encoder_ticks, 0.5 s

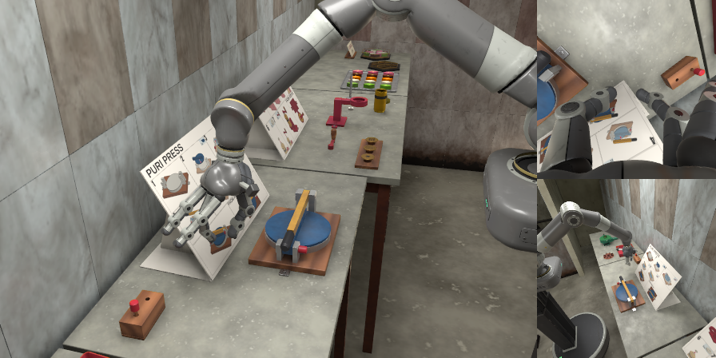R joints 10 52 24 86 -27 46 -50, 705 120 156, 9 17 -98, 57 80 19, 32, tips 0 -29 176, 30 125 157, 0 27 178, -30 125 157. Torso joints 920. Base. Camera 284 984 784, 30 -84 -46, -94 -33 -1
2157,2640,2323,3024,1737,2571,1476,32,0,-29,176,30,125,157,0,27,178,-30,125,157,920,0,0,2048

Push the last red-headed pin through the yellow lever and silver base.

1957,2682,2250,2929,1608,2486,1505,33,0,-29,176,30,125,157,0,27,178,-30,125,157,920,0,0,2048
